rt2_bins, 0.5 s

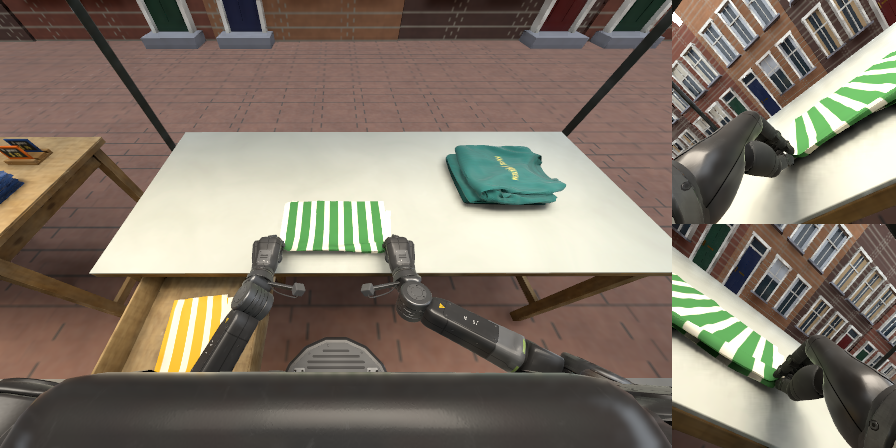R 420 -161 828, 59 0 -81, 81 0 59, 0, tips 12 39 125, 23 49 125, 1 51 126, -13 47 122, -27 49 110. L 420 175 829, 59 0 -81, -81 0 -59, 0, tips 14 -39 125, 22 -50 126, 3 -49 125, -13 -47 121, -27 -49 109. Base. Head 0 54. Camera 64 0 1446, 59 0 -81, 0 -100 0

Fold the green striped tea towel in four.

0 128 128 128 128 128 128 164 125 85 141 130 159 134 128 152 131 128 146 128 128 144 128 128 128 128 128 128 128 165 124 169 140 130 95 135 127 104 131 129 110 129 127 111 128 128 128 128 128 128
